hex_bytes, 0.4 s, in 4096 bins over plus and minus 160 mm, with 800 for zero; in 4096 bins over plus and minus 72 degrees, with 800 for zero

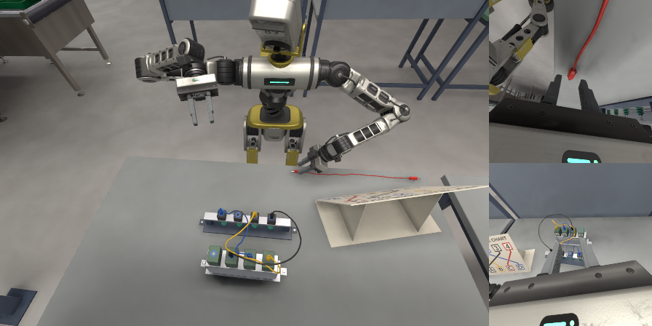R -134 414 466, 17 48 -86, -98 -1 -20, 34. L 214 807 569, -62 78 7, -10 0 -99, 34. Base. Camera 842, -4 80 60, 100 5 0

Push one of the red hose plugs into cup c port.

800800800800800800AFB84F8138A3800800800B10800800800
